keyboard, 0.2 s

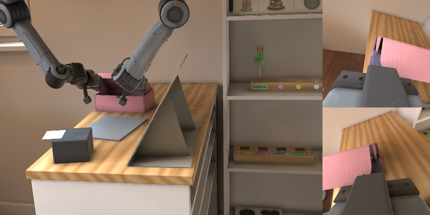R -99 433 1783, 28 47 84, 94 5 -34, 1. L -288 432 1841, 24 47 85, 97 -5 -25, 1. Base. Camera 534, -1 28 96, 100 5 0

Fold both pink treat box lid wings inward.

R> z13 L> x1
